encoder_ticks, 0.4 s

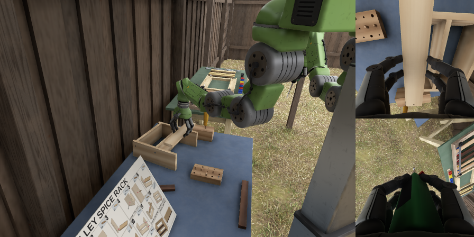R joints 29 9 67 58 120 147 72, 553 -459 432, 32 -18 -93, 90 35 24, 17, tips 20 -16 144, 18 18 145, -18 18 145, -18 -18 145. L joints 1 18 47 26 33 -109 -107, 615 218 168, 3 4 -100, 77 63 4, 44, tips 18 30 146, 18 -30 146, -18 -30 146, -18 30 146. Torso joints 845. Base. Camera -409 690 790, 82 -36 -43, -39 -92 3
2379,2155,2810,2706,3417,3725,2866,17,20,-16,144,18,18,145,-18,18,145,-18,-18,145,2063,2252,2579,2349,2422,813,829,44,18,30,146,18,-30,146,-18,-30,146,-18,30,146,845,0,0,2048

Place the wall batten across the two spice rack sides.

2380,2153,2815,2705,3415,3729,2863,3,19,13,127,18,-24,118,-17,-23,120,-18,22,121,2055,2335,2472,2306,2414,886,795,29,18,11,140,18,-2,137,-18,-2,136,-18,2,137,845,0,0,2048
